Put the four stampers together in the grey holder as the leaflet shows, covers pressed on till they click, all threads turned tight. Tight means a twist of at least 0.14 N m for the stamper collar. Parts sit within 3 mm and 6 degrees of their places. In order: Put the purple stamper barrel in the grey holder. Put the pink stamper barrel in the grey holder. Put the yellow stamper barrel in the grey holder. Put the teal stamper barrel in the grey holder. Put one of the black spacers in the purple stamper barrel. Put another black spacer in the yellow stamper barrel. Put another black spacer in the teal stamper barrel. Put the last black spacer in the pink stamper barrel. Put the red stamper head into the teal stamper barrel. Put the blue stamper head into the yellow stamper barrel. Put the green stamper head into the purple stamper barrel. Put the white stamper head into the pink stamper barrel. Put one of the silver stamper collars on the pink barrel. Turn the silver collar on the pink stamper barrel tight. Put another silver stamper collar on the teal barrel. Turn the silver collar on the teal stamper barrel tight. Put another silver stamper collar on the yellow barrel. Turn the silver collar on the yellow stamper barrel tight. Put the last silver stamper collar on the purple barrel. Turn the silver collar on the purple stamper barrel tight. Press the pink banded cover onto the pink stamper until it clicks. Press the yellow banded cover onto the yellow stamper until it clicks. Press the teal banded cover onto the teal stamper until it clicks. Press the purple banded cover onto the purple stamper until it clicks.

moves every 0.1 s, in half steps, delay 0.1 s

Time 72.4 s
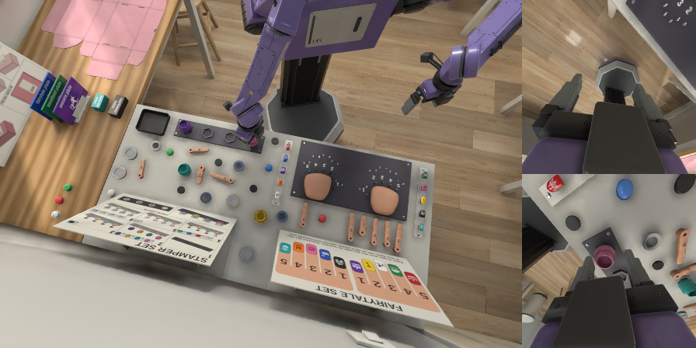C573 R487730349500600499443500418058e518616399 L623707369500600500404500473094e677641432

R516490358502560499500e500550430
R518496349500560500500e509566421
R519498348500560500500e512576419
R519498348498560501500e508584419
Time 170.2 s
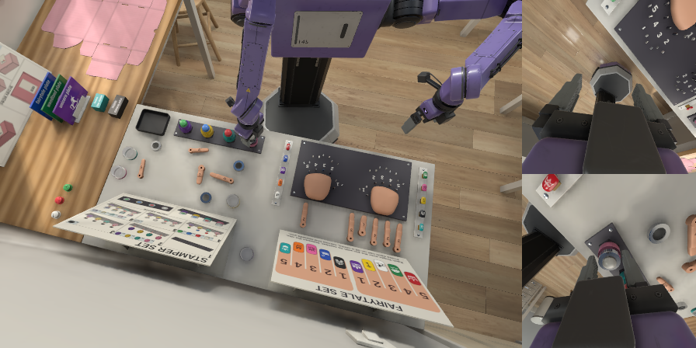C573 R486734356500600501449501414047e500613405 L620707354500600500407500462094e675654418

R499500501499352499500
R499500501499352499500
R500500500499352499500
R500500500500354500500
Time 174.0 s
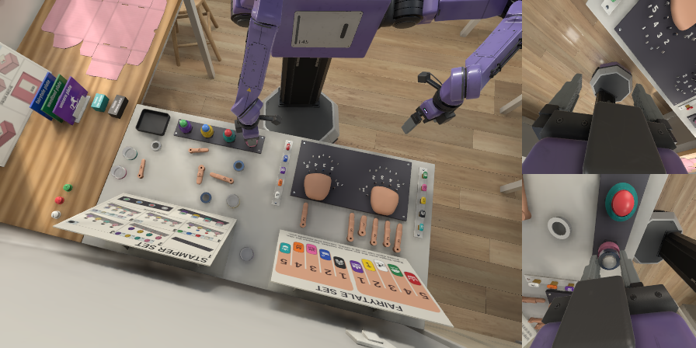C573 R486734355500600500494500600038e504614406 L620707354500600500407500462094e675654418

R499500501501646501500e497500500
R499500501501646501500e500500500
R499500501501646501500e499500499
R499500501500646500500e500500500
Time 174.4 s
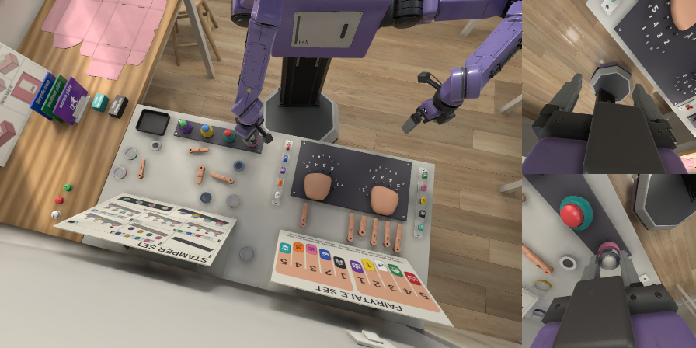C573 R486734355500600500567500574038e504614406 L620708354500600500407500462094e675654418

R499500501500646500500e501500499
R500500500500646500500e500500500
R500500500501646501500e501502499
R501502501501646501500e500502500
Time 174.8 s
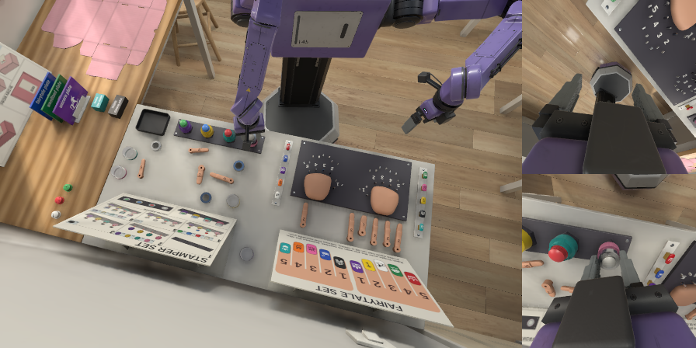C573 R486734355501600500600499493038e504614405 L620707354500600500407500462094e675654418

R501502501501644501500e500500500
R501502501500644500500e500500500
R501502501500646500500e499500499
R501502501500646500500e501502499
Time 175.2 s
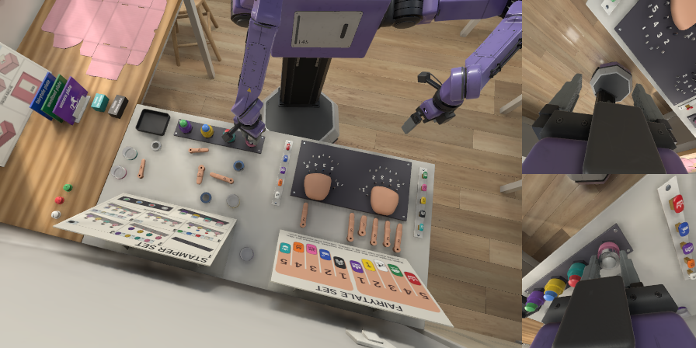C573 R486734355500600500573500431038e504614406 L620707354500600500407500462094e675654418

R501502501501646499500e499502499
R500502500501646499500e499502499
R500502500501646499500e497500497
R500502500501646499500e497500497
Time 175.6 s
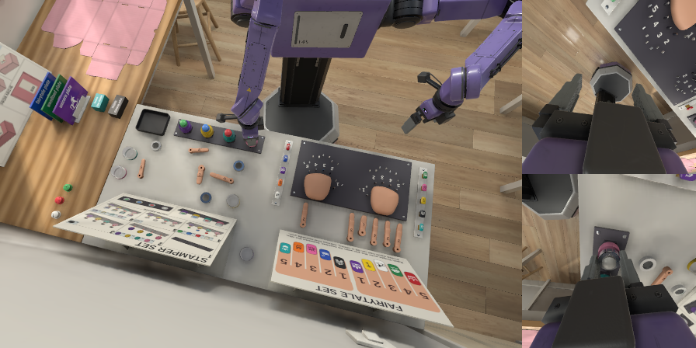C573 R486734355500600500492500400038e504615406 L620708354500600500407500462094e675654418

R501502501500646500500e500500497
R500502500500646500500e499500499
R500502500501646501500e499500499
R500502500501646499500e499502499
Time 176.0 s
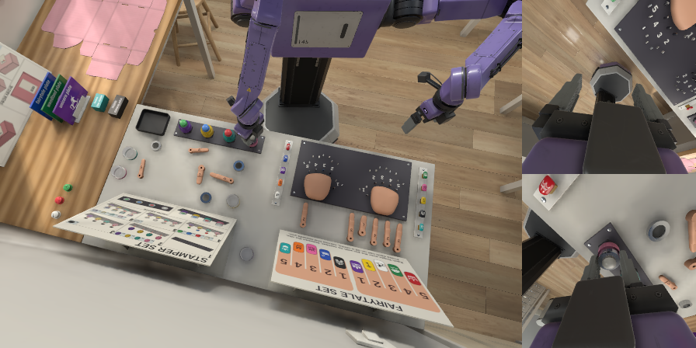C573 R486734356500600500423500436038e505615406 L620707354500600500407500462094e675654418

R500502500501646499500e496500499
R500502500500646500500e499500499
R500502500500638500500e494498497
R500502500500604500500
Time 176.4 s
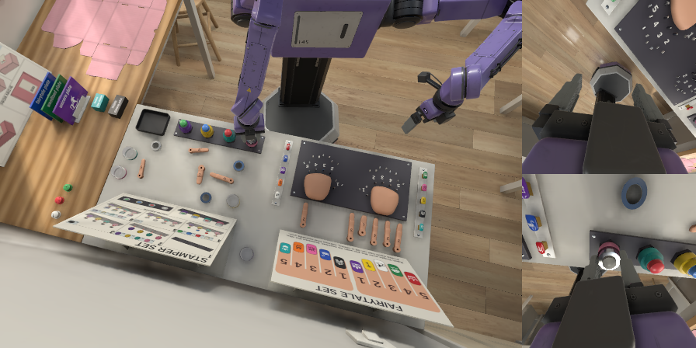C573 R486734356500600500400500501038e504615405 L620707354500600500407500462094e675654418

R500502500500566500510
R500502500500532500509
R500500500500506500500
R500498500500462500500e492498500
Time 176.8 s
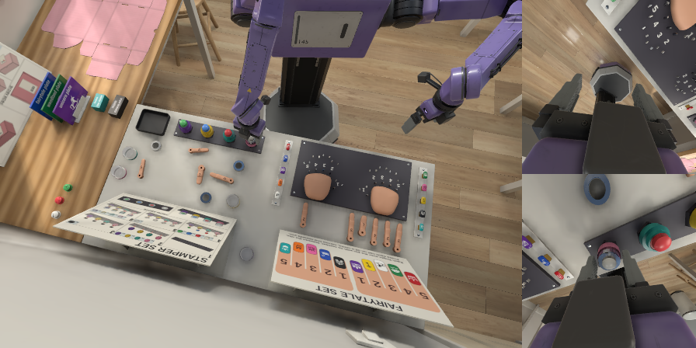C573 R486735356500600500412500547047e506615405 L620708354500600500407500462094e675654418

R500498500500418500500e489496500
R500500500501380499500e483496500
R500500500501362499500e480496500
R500500500500354500500
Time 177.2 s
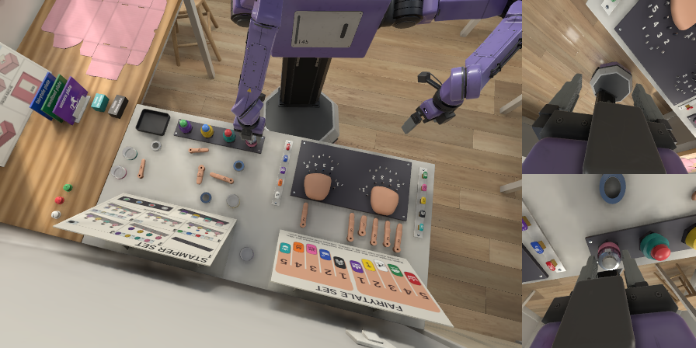C573 R486734356500600500401500515047e504614405 L620707354500600500407500462094e675654418

R500500500499352499500
R500500500499350499500
R500500500500350500500
R500498500500350500500
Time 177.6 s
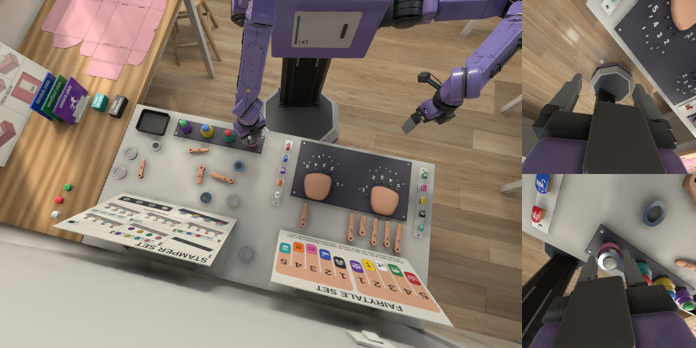C573 R486735356500600500427500431047e500614405 L620707354500600500407500462094e675654418

R500498500500350500500
R500498500500350500500
R499500501500350500500
R500500500500350500500
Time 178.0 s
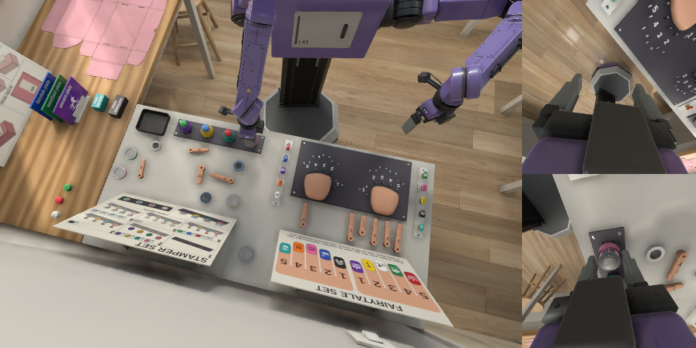C573 R486734356500600500500500400047e500614405 L620707354500600500407500462094e675654418

R500500500500358500500
R500500500500396500500
R500500500500440500500
hold
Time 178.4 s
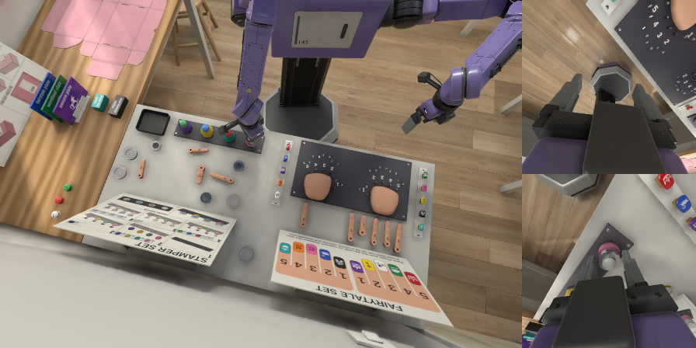C573 R486734356500600500562500421047e501614405 L620707354500600500407500462094e675654418

hold
hold
hold
R500500500500500500460
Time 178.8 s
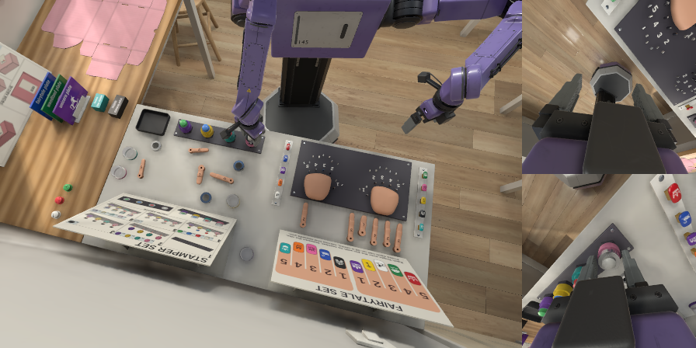C573 R486734356500600500570500429047e501614405 L620707354500600500407500462094e675654418

R500500500500500500460
R500500500499500499462
hold
R500500500500522500500
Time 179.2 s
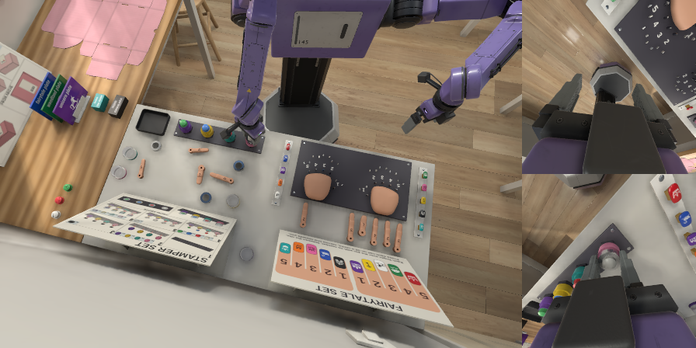C573 R486734356500600500570500429038e500614406 L620707354500600500407500462094e675654418

R500500500500558500500e530508499
R500500500500594500500e527508499
R500500500500616500500e518504499
R500500500500626500500e504502499
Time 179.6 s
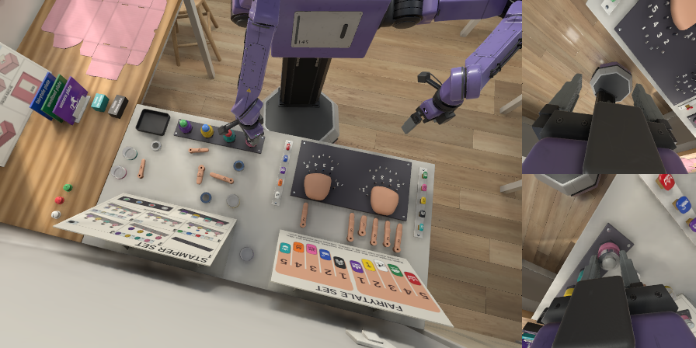C573 R486734356500600500544500410038e504614405 L620707354500600500407500462094e675654418

R500500500500628500500e501500499
R500500500500628500500e499500499
R500500500500628500500e499500499
R500500500500630500500e499502499
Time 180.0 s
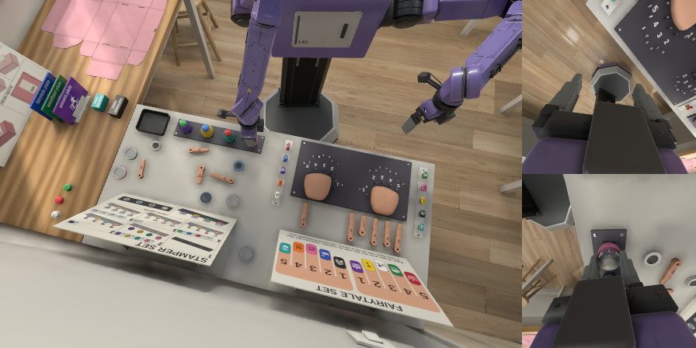C573 R486734355500600500476500403038e504614405 L620707354500600500407500462094e675654418

R500500500500630500500e500502500
R499500501500630500500e500502500
R499502501500630500500e501502499
R499502501500628500500e499500499
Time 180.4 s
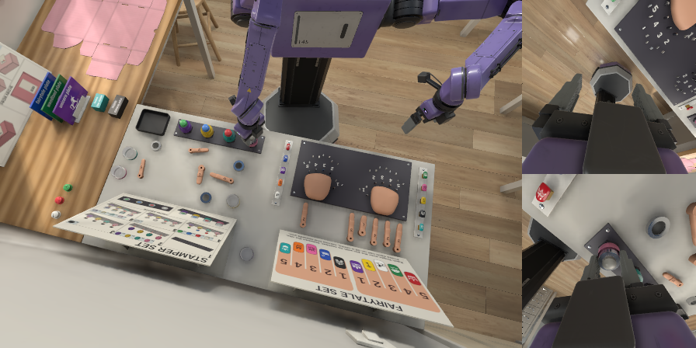C573 R486735355500600500420500441038e504615405 L620708354500600500407500462094e675654418

R500502500500624500500e499500499
R500500500501612499500e501502499
R500500500501596499500e501502499
R500500500500572500500e501502499
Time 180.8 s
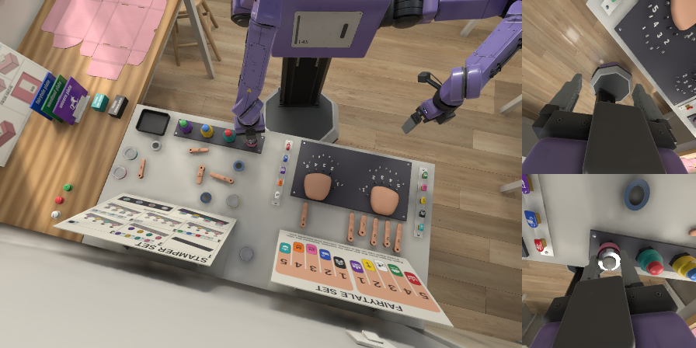C573 R486735356500600500400500501038e504615405 L620708354500600500407500462094e675654418

R500500500500544500500
hold
hold
hold
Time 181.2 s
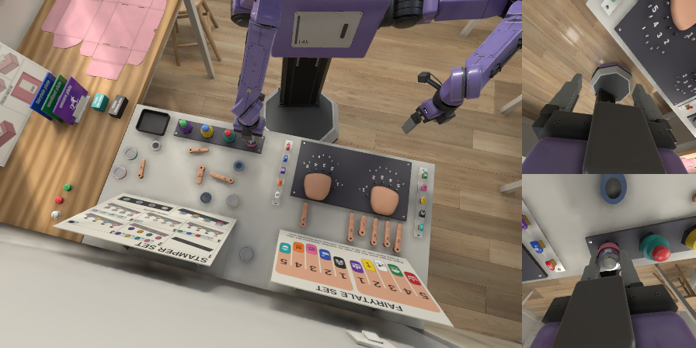C573 R486735356500600500403500524038e504615405 L620707354500600500407500462094e675654418

hold
R500500500500504500517
hold
hold
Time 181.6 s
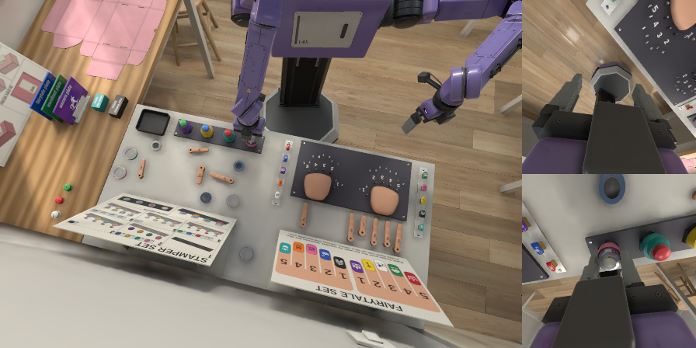C573 R486735356500600500403500525054e504615405 L620707354500600500407500462094e675654418

hold
hold
hold
R500490500500474500500e499496507
R499480499500446500500e501492513
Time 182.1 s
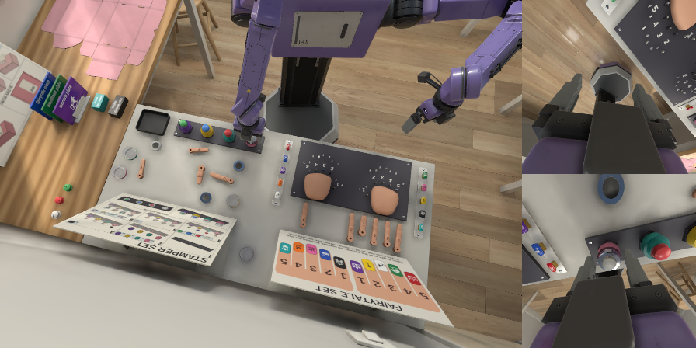C573 R486735355500600500403500524055e504615405 L620708354500600500407500462094e675654418

R496468493500412500500e494488517
R492462486500390500500e493490516
R485464470500376500500e497498503
R476472456500368500500e501508487
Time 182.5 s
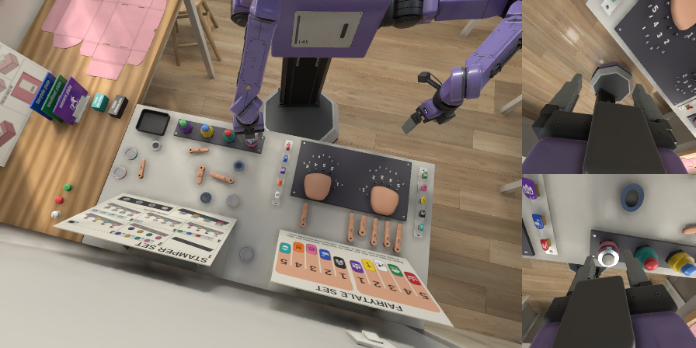C573 R485730354500600500402500480055e504613407 L620708354500600500407500462094e675654418

R468484439500366500500e500520466
R464496429500366500500e496530450
R461508426500366500500e492536443
R464516429500364500500e488538442
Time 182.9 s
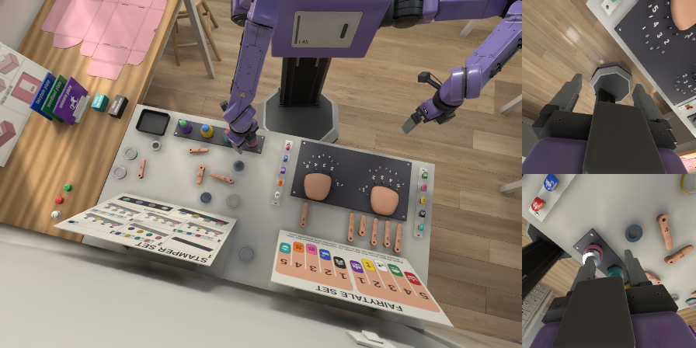C573 R479728343500600501448501415055e503617401 L620707354500600500407500462094e675654418

R468526439499364499500e483538443
R473536450499364499500e480538449
R479544465499366499500e479534456
R487548476497368500500e480530463
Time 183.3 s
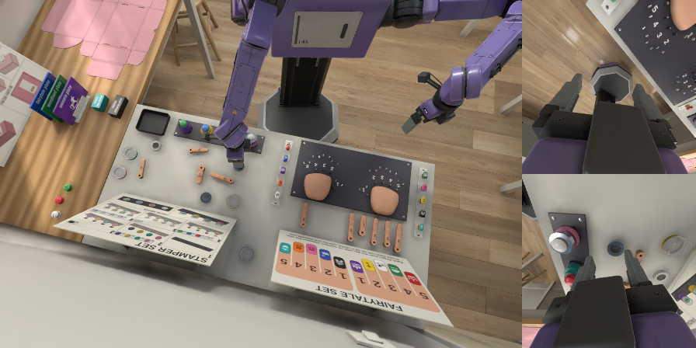C573 R475732335501600501510501400055e501621394 L620708354500600500407500462094e675654418

R492544486497382500500e483522472
R496536493497404500500e489516480
R499524499500436500500
hold
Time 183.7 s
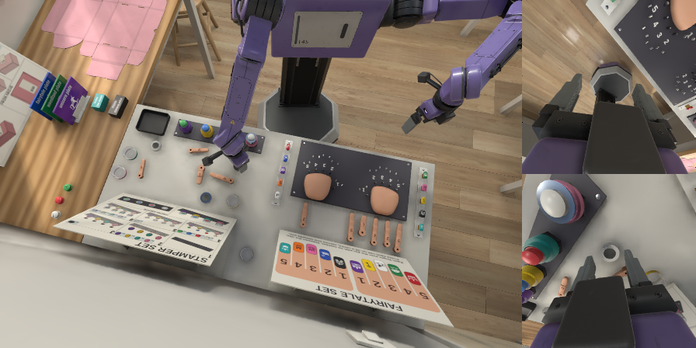C573 R474738333500600500566500425055e498625389 L620707354500600500407500462094e675654418

hold
hold
hold
hold
R500516500e507510493
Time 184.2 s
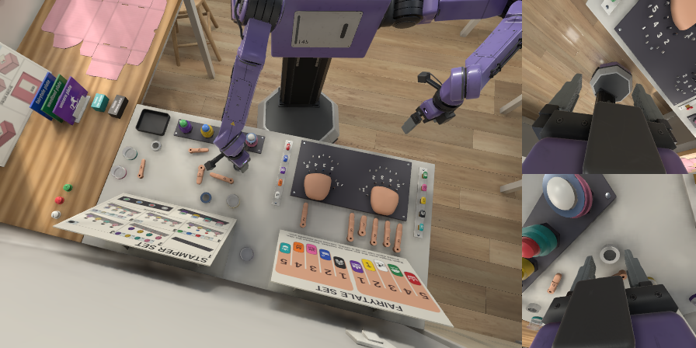C573 R474739333500600501573500432055e497626388 L620707354500600500407500462094e675654418

R499530499e513522484
R499536499e511524483
R499530499
R500518500
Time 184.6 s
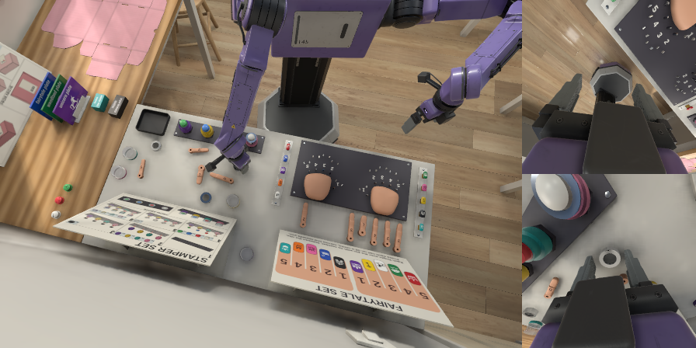C573 R474744333500600501573500432055e499629386 L620708354500600500407500462094e675654418

hold
hold
R500502500499500501460
R500500500499500501460
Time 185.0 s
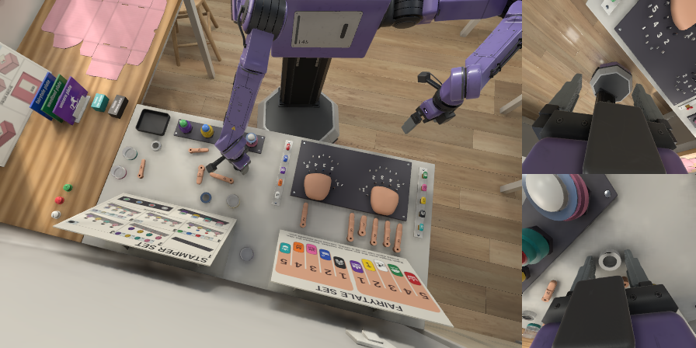C573 R474745333500600501573500432053e499630386 L620707354500600500407500462094e675654418

R500500500500500500460
R500500500500500500490
R500500500500500500490
R500500500500500500490
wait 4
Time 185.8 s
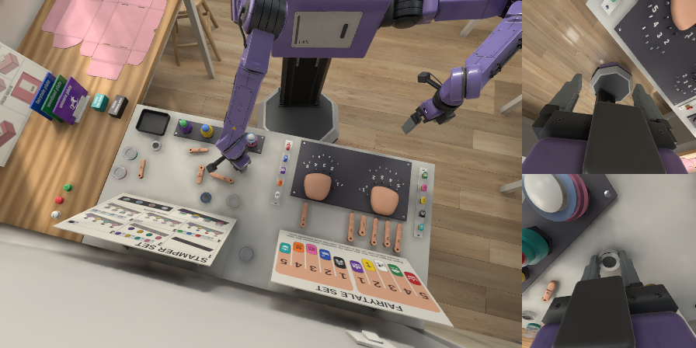C573 R474745333500600500573500432038e499630386 L620707354500600500407500462094e675654418

R500488500500474500500
R500474500500444500500e493482513
R499454501499408499500e497472523
R497442506499384499500e498466530
R494434514500370500500e504462538
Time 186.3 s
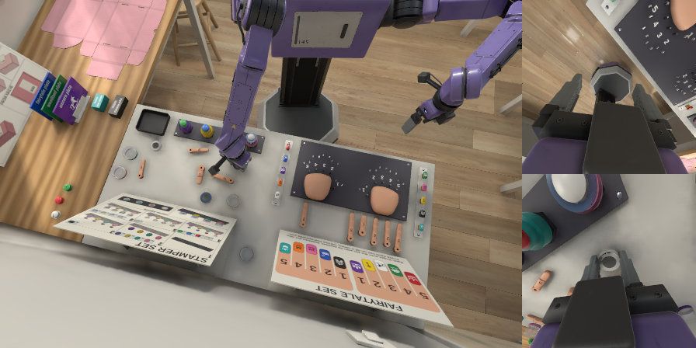C573 R474742333500600500587500451038e498628387 L620707354500600500407500462094e675654418

R491432525501362499500e508462542
R487438538501360499500e511462545
R484448549501358499500e511462548
R480460562500358500500e504460550
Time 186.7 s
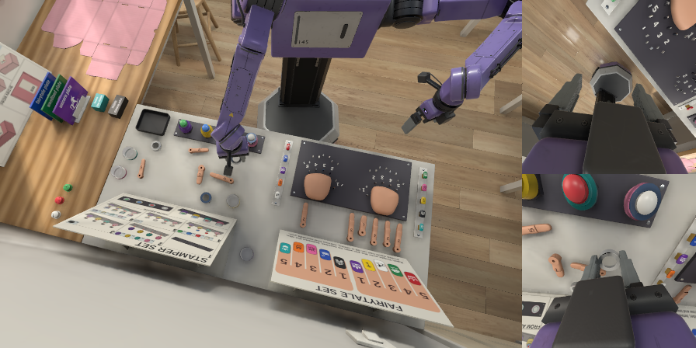C573 R472730337500600500595500530038e500620396 L620708354500600500407500462094e675654418

R477470573500358500500e500460551
R473480583500360500500e493462552
R473486589501360499500e491464551
R474492585501358499500e490470547
